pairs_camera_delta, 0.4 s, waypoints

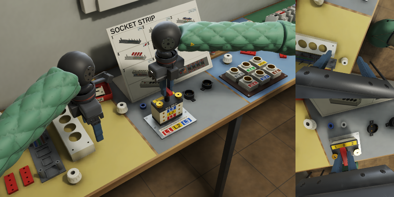R 65 -27 942, 5 74 67, 84 -40 37, 15. L -161 84 802, 5 74 67, 55 54 -64, 80. Camera 747, -5 -74 -67

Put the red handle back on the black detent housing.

R: position x=+3 y=+1 z=+2 rotation rx=-0.1 ry=+0.0 rz=+0.0 grip=-15 | L: position x=+0 y=+0 z=+0
